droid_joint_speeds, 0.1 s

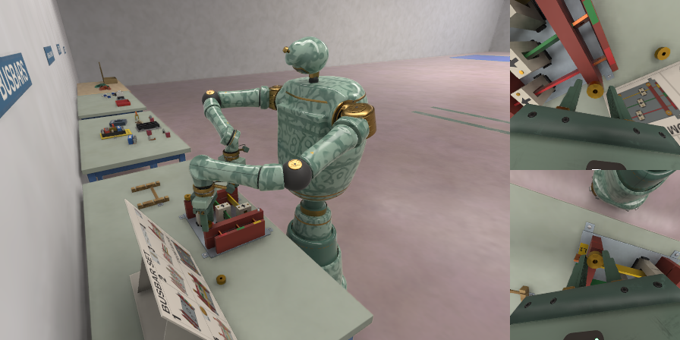R joints 96 34 -112 121 -125 84 -147, 359 -122 956, 0 0 -100, -53 85 0, 28. L joints 75 15 -74 66 -148 111 153, 556 99 957, 0 0 -100, 63 78 0, 46. Torso joints 387. Base. Camera 785 874 1532, -43 -79 -43, -88 48 -2

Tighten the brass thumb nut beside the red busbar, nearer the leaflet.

[0.00, 0.00, 0.00, 0.00, 0.00, 0.00, 0.00, 0.84, 0.00, 0.00, 0.00, 0.00, 0.00, 0.00, 0.00, 0.81, 0.000, 0.000, 0.000, 0.00]
